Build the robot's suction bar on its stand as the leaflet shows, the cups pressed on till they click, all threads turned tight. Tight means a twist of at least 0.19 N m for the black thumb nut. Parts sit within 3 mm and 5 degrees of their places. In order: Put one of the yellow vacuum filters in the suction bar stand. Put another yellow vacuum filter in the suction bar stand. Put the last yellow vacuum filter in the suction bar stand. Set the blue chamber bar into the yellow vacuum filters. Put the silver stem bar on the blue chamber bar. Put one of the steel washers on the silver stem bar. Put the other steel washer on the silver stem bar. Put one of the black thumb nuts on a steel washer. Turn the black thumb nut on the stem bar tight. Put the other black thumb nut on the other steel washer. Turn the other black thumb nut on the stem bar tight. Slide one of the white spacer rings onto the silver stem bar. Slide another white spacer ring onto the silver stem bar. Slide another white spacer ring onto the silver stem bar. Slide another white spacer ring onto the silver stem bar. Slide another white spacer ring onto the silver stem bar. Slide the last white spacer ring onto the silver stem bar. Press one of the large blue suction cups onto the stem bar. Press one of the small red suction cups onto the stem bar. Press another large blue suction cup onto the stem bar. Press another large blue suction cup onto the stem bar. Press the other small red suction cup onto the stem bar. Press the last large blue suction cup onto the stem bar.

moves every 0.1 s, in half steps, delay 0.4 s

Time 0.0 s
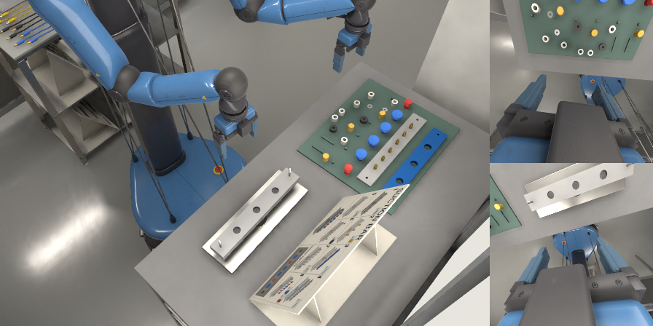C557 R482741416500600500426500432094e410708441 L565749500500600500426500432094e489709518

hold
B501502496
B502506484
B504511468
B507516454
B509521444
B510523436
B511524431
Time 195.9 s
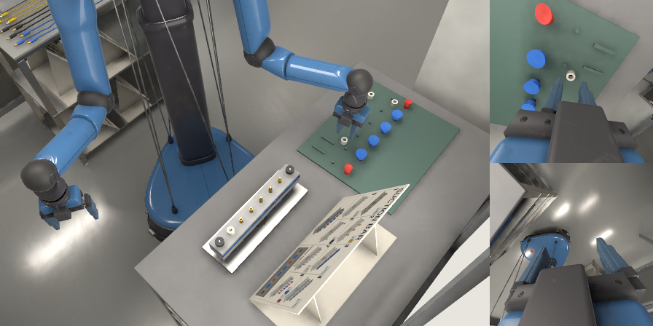C557 R373768372500600500405500470094e381733448 L565788459500600500414500551033e496735499

L499524498500490500500
L499532498500490500500
L500536500500492500500
L500532500
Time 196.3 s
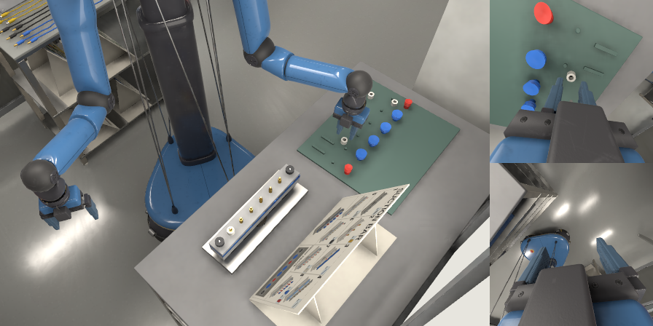C557 R373769372500600500405500470094e381733448 L565789459500600500414500550033e496735499

L500524500
L500512500
L498504501
hold
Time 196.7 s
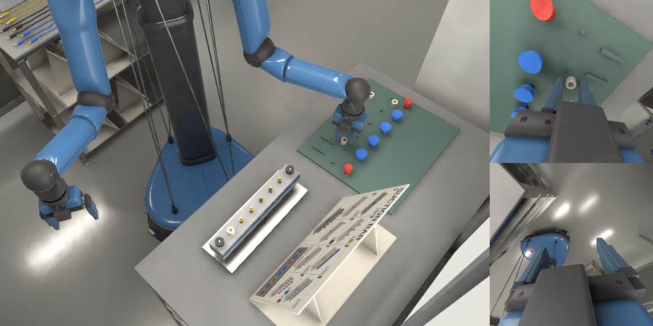C557 R373769372500600500405500470094e381733448 L565797459500600501410500544033e496735499

L500500500500500500483
hold
hold
hold
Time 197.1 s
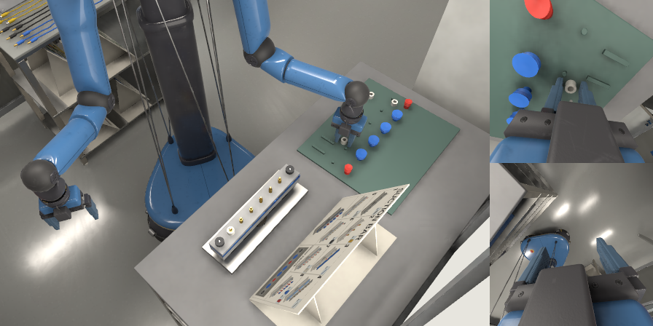C557 R373769372500600500405500470094e381733448 L565799459500600501410500544033e496735499

hold
hold
L500498500500500500496
hold
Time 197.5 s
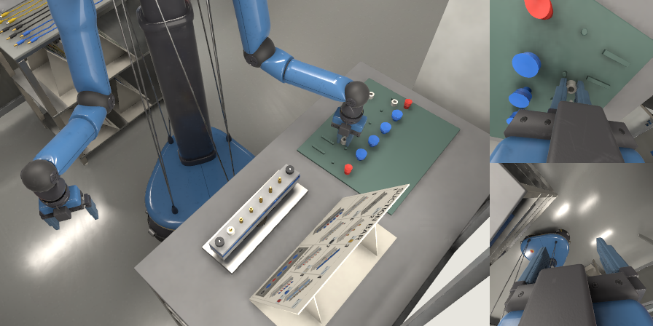C557 R373769372500600500405500470094e381733448 L565799459500600501410500544019e496735499

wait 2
L500482500
L500460500
L493436495
L483418486
L468416470500502500500
L455424454500504500500
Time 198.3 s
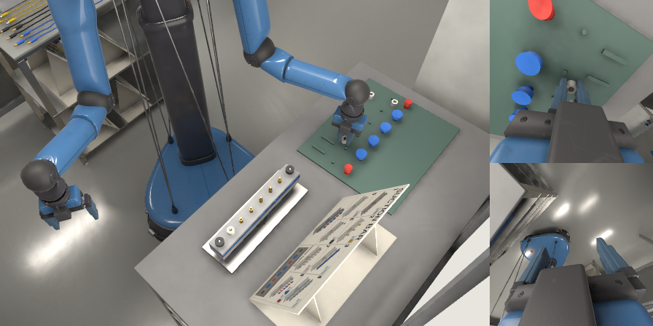C557 R373769372500600500405500470094e381733448 L565796459500600500410500544019e496735499

L441438441499506503500
L434452433499506503500
L428466427497506499500
L427474424494508497500
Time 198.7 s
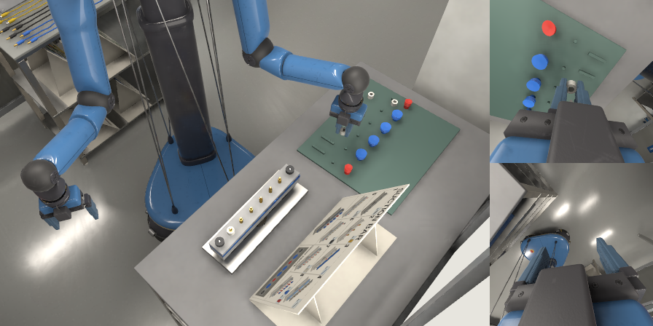C557 R373769372500600500405500470094e382733448 L560779454501600500411501545019e495735498

L426484422495508498500
L424490423496506500500
L424496423499506503500
L424498423502508504500
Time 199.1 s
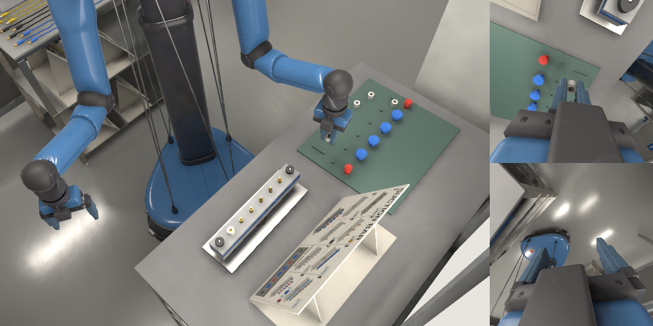C557 R373769372500600500405500470094e381733448 L546769439502600499413502549019e494735496

L424500423502508504500
L422500424501506502500
L422500424501506502500
L422500424504506503500
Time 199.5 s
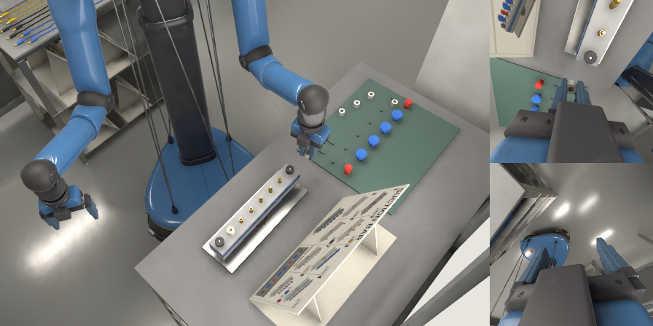C557 R373768372500600500405500470094e382733448 L530767423502600498416503554019e493735492

L422500424502508504500
L423500421499508503500
L424500423498506501500
L425500425500506500500
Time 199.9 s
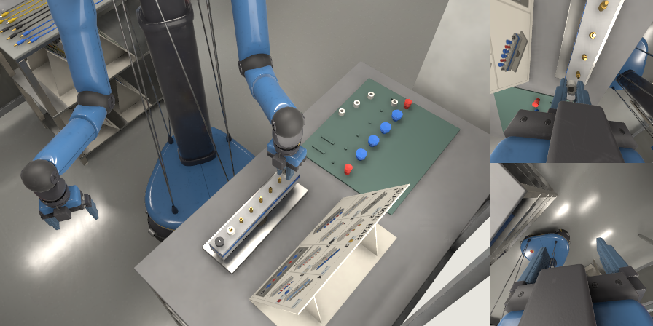C557 R373769372500600500405500470094e382733448 L511767404501600500419501558019e493732479

L429504429500506500500
L437508439498506501500
L455512456
L475514475498502501500
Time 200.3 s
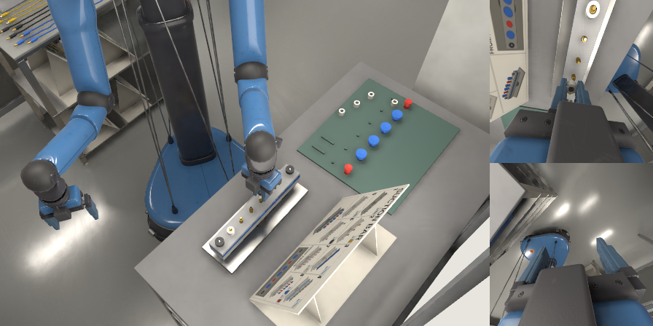C557 R373769372500600500405500470094e381733448 L496767390500600500421500562019e491729469

L490510490
hold
hold
hold
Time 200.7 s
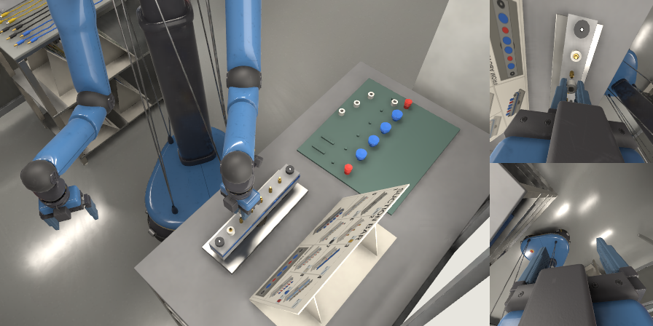C557 R373769372500600500405500470094e381733448 L484770378500600500424500565019e486723457

hold
L500502500
L500506500
L501508502
L501510502
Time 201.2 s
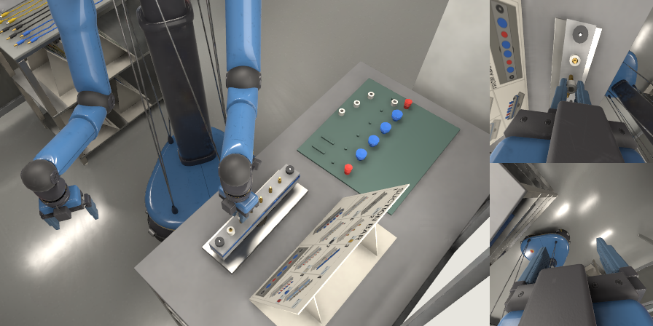C557 R373769372500600500405500470094e381733448 L484770377500600500424500565019e486723457

L500512500
L500510500
L500510500
L500510500
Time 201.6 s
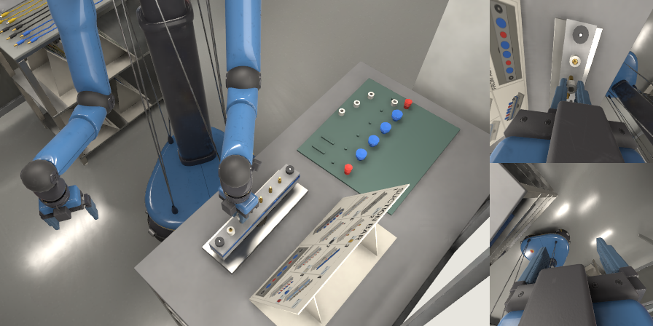C557 R373769372500600500405500470094e381733448 L484771377500600500424500565019e486723457

L500510500
L501510502
L501510502
L500510500
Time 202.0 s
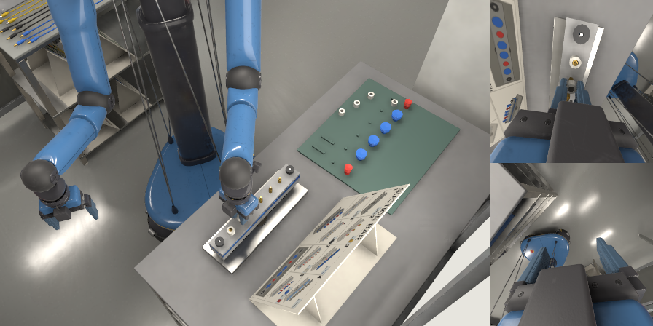C557 R373769372500600500405500470094e381733448 L484774377500600500424500565019e486723457

L500510500
L500510500
L500512500
L500510500
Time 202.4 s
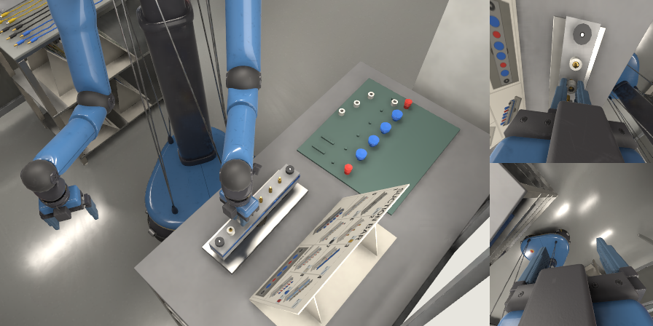C557 R373769372500600500405500470094e381733448 L484776377500600500424500565019e486723457

L500510500
L500514500
L500500500
hold
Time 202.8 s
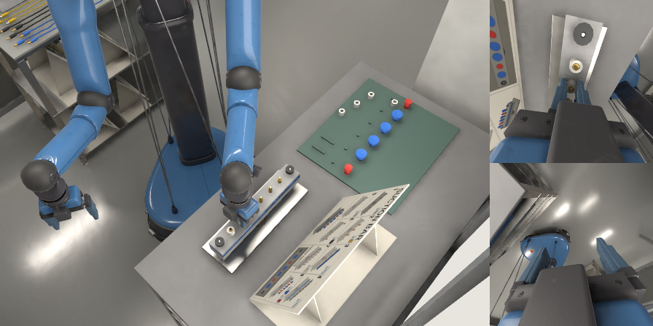C557 R373768372500600500405500470094e382733448 L484779377500600500424500565019e486723457

hold
hold
hold
hold
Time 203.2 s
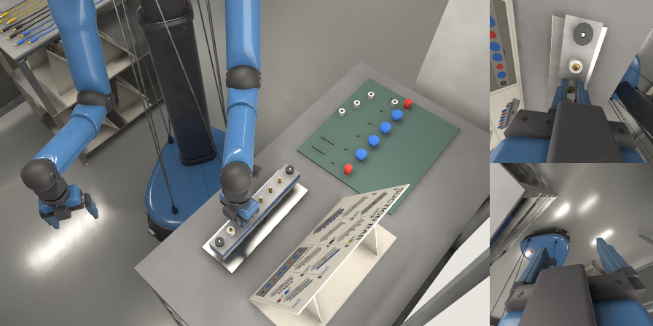C557 R373768373500600500405500470094e381733449 L484779377500600500424500565019e486723457

L500500500500500500514
L500500500
hold
hold
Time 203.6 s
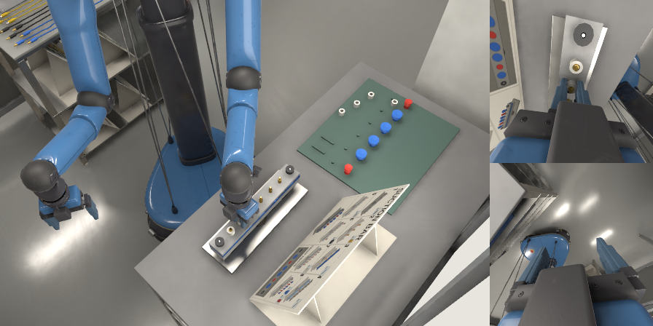C557 R373769372500600500405500470094e381733448 L484779377500600500424500565019e486723457

L500498500
L500486500
L501472502
L510470515
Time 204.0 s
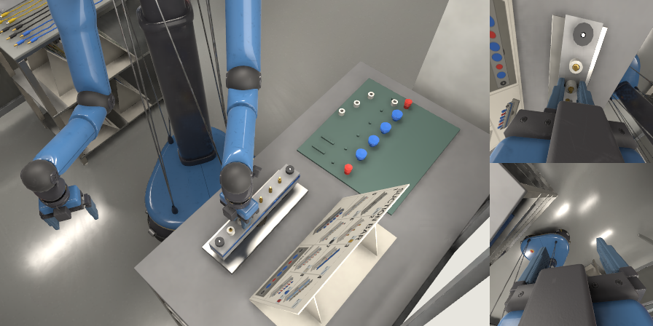C557 R373769372500600500405500470094e381733448 L484779377500600500424500565033e486723457

L522476531
L538482552
L553486572
L559490584
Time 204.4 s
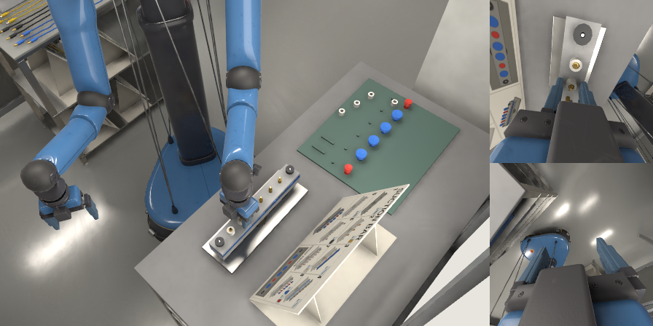C557 R373769372500600500405500470094e381733448 L484776377500600500424500565033e486723457

L561494587
L563496586
L563498586
L563500586
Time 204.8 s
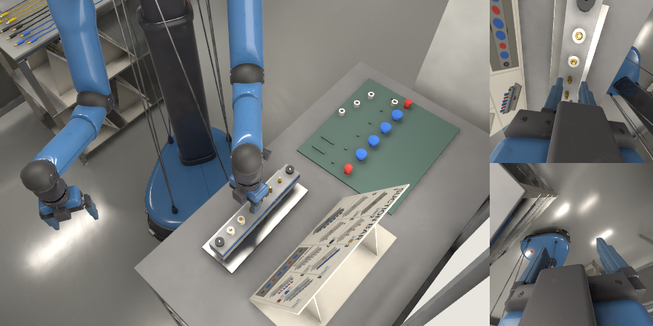C557 R373769372500600500405500470094e381733448 L492772388500600500424500565033e489728467

L564500588
L564500588
L563500586
L563500586
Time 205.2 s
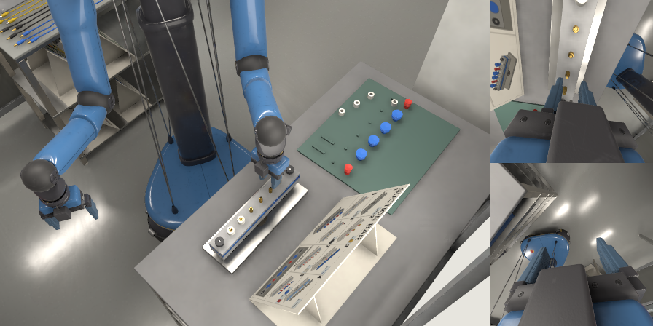C557 R373769372500600500405500470094e381733448 L507770409500600499424500565033e491734487

L564502588
L564502588
L566500587501500497500
L565502585
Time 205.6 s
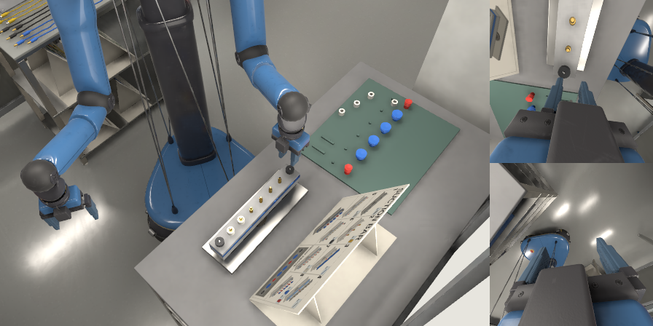C557 R373769372500600500405500470094e381733448 L521770428500600499424500565033e489736499

L564502588502500499500
L564504588
L565508585
L565512585
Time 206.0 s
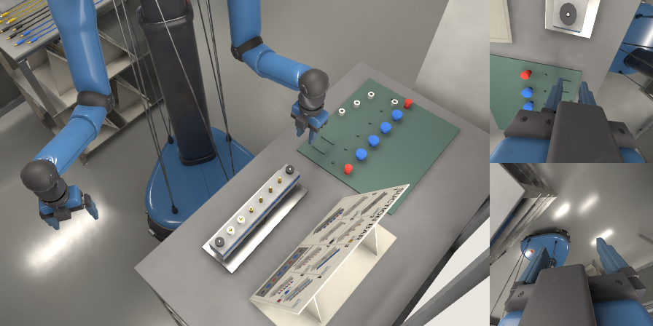C557 R373769372500600500405500470094e381733448 L535770447500600499424501565033e485736506

L563518586
L562526585
L560536581
L553550569502500499500
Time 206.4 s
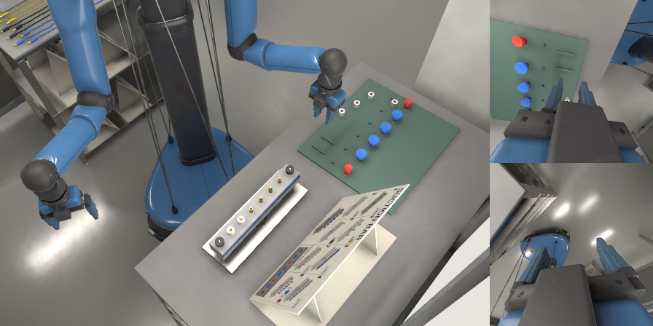C557 R373769372500600500405500470094e381733448 L547771464500600499424500565033e483736506

L539560551
L523552530
L511538512
L505520504
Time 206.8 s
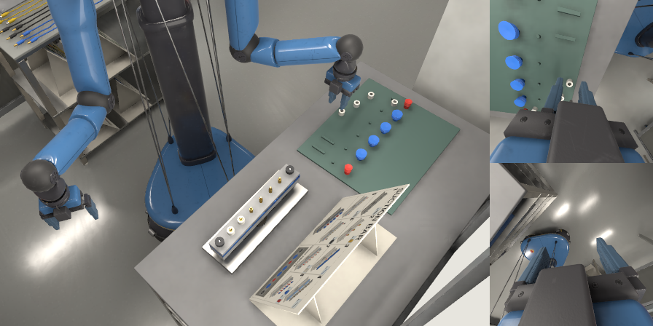C557 R373769372500600500405500470094e381733448 L560777482500600499424500565033e486736504

L501506502
hold
hold
L500512500
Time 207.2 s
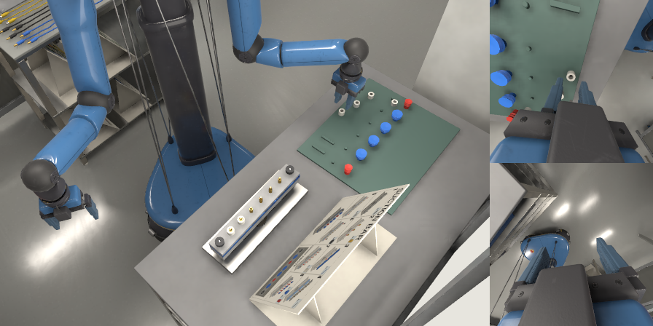C557 R373768372500600500405500470094e381733448 L566788489500600500424500565033e488736504

L500526500
L499534498
L499536498
L500532500
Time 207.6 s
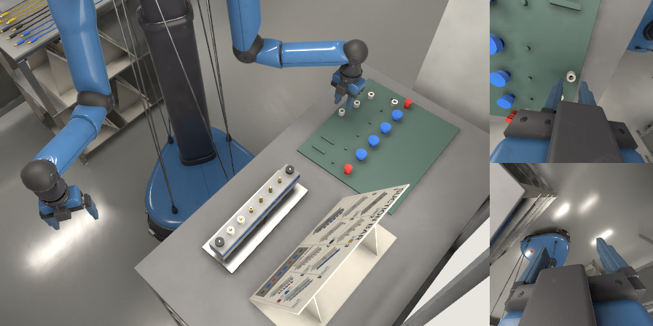C557 R373769372500600500405500470094e381733448 L566789490500600500424500565033e488736504

L501524502
L500512500
hold
hold
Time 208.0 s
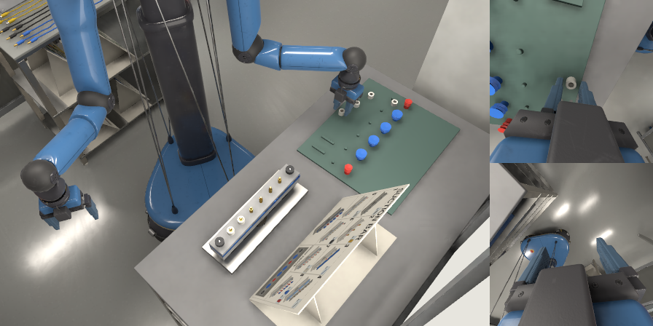C557 R373769372500600500405500470094e381733448 L566797489500600500424500565033e487736504

L501500502500500500482
hold
hold
L500498500
hold
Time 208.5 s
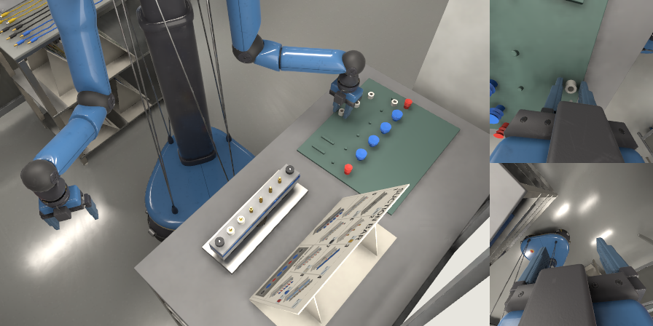C557 R373769372500600500405500470094e381733448 L566799489500600500424500565033e487736504

hold
hold
hold
L500482500
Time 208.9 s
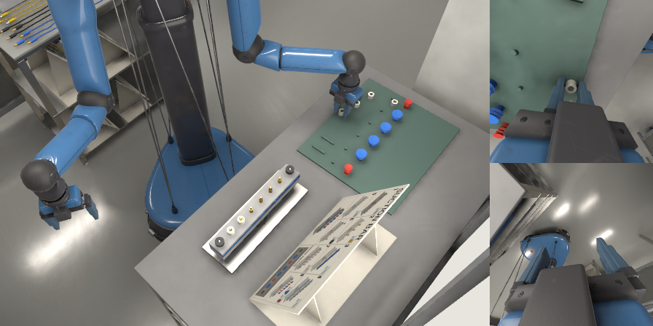C557 R373769372500600500405500470094e381733448 L566799489500600500424500565020e487736504

L499460498
L493436492
L486418483
L474414464
L461422446
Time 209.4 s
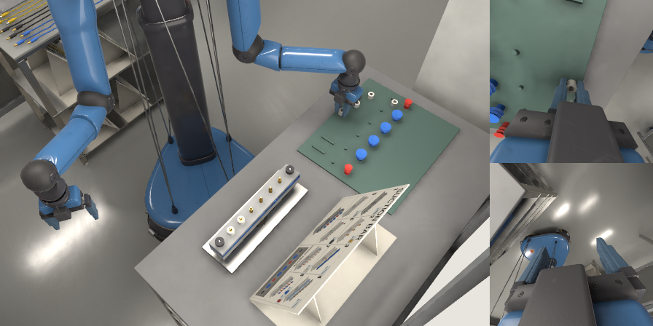C557 R373769372500600500405500470094e381733448 L566797489500600500424500565020e487736504

L451438431
L444452423500500500500
L442466418496500497500
L440476414494500497500
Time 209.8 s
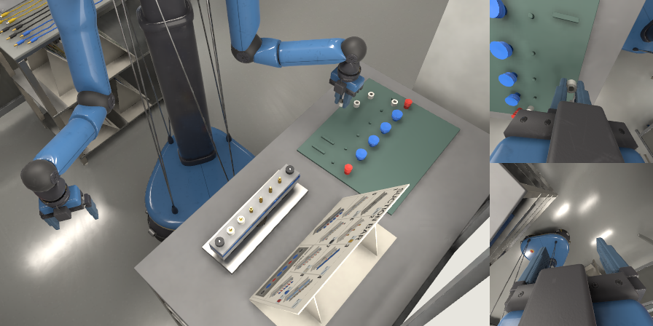C557 R373769372500600500405500470094e381733448 L562779484501600500424501565020e486736504

L439484413495500498500
L436492412496500500500
L435496410
L437498409496500502500
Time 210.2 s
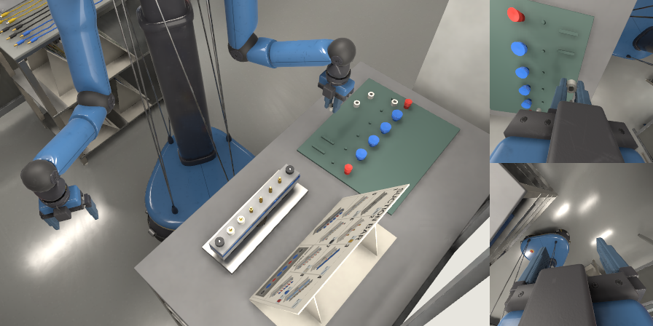C557 R373769372500600500405500470094e382733448 L550769467503600499424503565020e483736506

L437500409
L435500410496500502500
L434500413497500504500
L436500412500500504500
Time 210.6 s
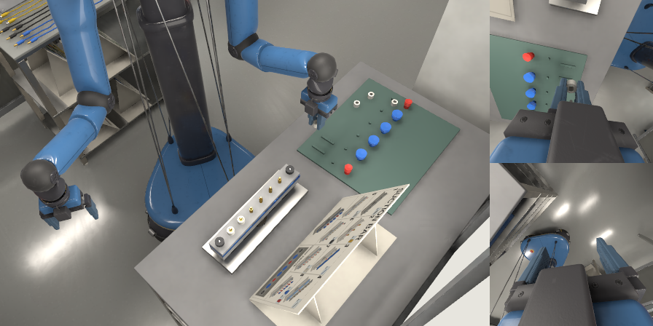C557 R373769372500600500405500470094e381733448 L538767450504600497424505565020e485736506

L436500412
L436502412502500504500
L436502412502500504500
L436500412504500503500
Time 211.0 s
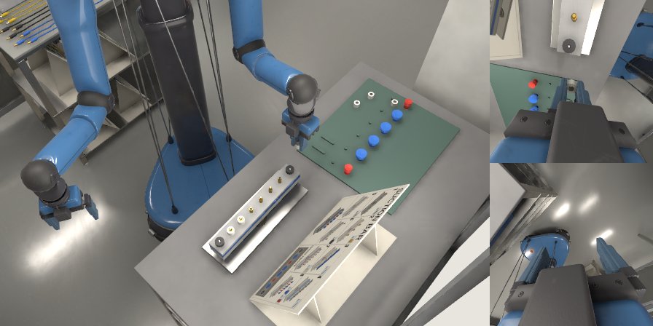C557 R373769372500600500405500470094e382733448 L522767428502600496424504565020e490736497

L433500411504500503500
L434500413
L440502419
L446508427
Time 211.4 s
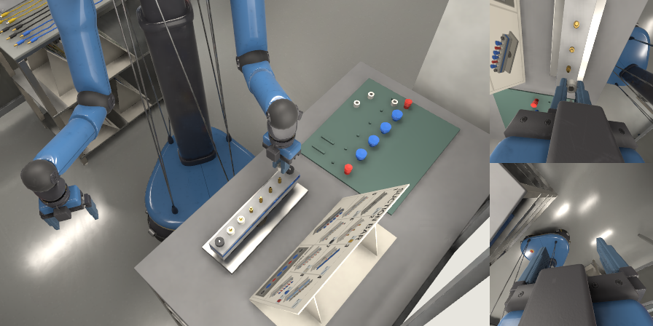C557 R373769372500600500405500470094e382733448 L510767412501600498424502565020e491734486

L462512448500500500500
L479514470
hold
L497502499
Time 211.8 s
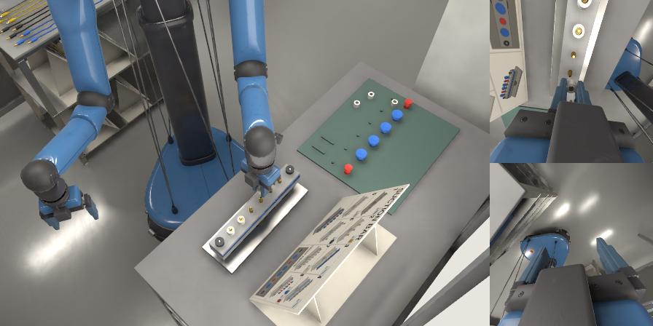C557 R373769372500600500405500470094e382733448 L496767393500600500424500565020e490730470

L500500500
hold
hold
L500504500
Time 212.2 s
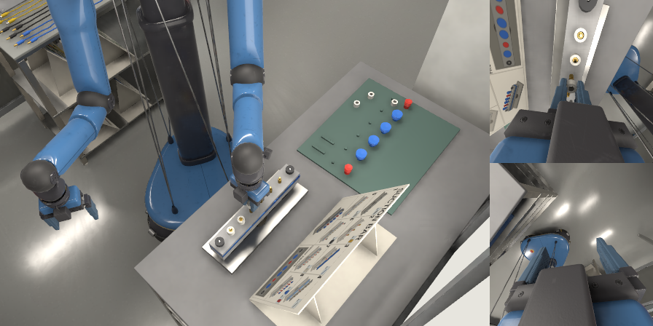C557 R373769372500600500405500470094e381733448 L491770385500600501424500565020e488727464

L500506500
L500508500
L500508500
L498510501
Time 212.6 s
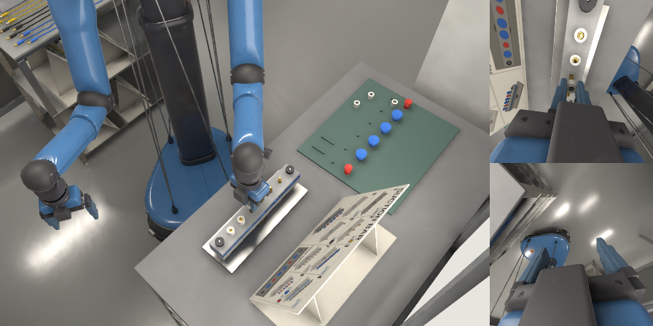C557 R373769372500600500405500470094e381733448 L491770385500600500424500565020e488727464

L498510501
L500510500
L500510500
L501510502
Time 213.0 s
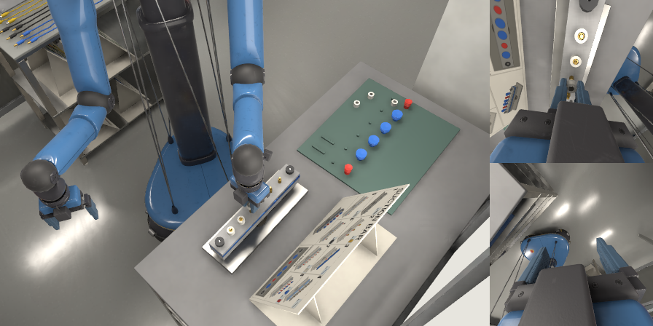C557 R373769372500600500405500470094e381733448 L491772385500600500424500565020e488727464

L501508502
L500508500
L500508500
L500510500
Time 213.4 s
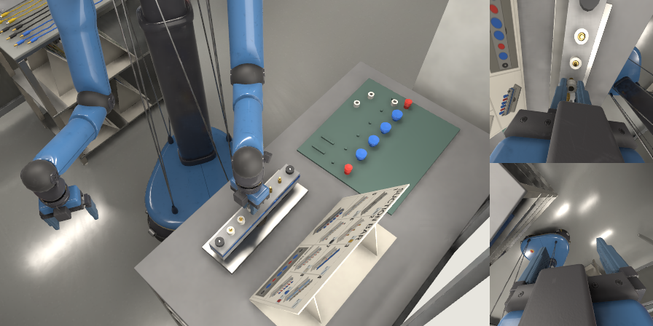C557 R373769372500600500405500470094e381733448 L491774385500600500424500565020e488727464

L500510500
L500508500
L500508500
L500510500
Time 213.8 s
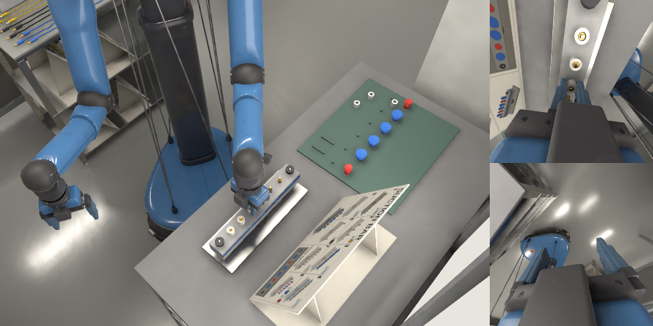C557 R373769372500600500405500470094e381733448 L491776385500600500424500565020e488727465

L500510500
L500512500
L500500500
hold
